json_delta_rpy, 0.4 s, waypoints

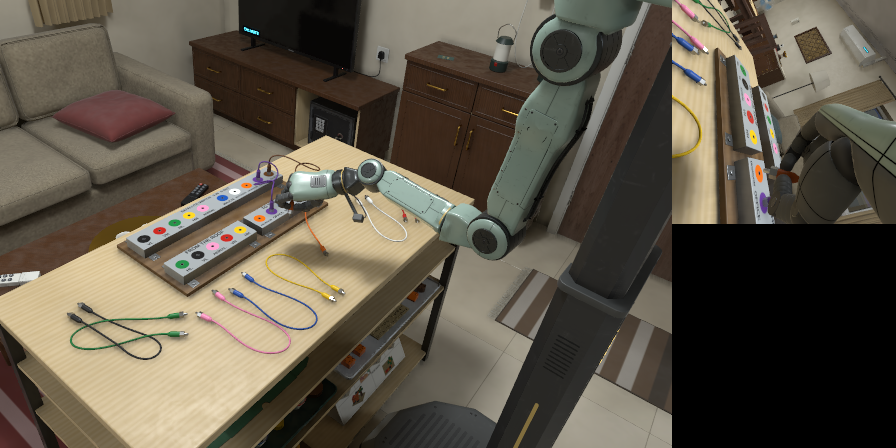R 644 75 115, 62 -6 -78, 52 79 34, 0, tips 23 41 129, 25 66 131, 8 54 76, -14 52 67. Base. Camera -179 964 931, 49 -65 -58, -76 -64 9

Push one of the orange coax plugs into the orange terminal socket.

{"arm": {"position": {"x": 29.0, "y": 17.3, "z": 3.5}, "rotation": {"roll": -11.9, "pitch": -10.2, "yaw": 6.1}, "thumb": {"thumb_x": 0.4, "thumb_y": 6.5, "thumb_z": -3.0}, "index": {"index_x": 0.8, "index_y": -6.0, "index_z": -3.1}, "middle": {"middle_x": 0.0, "middle_y": 0.1, "middle_z": 0.0}, "ring": {"ring_x": 0.0, "ring_y": -0.4, "ring_z": 0.4}}}
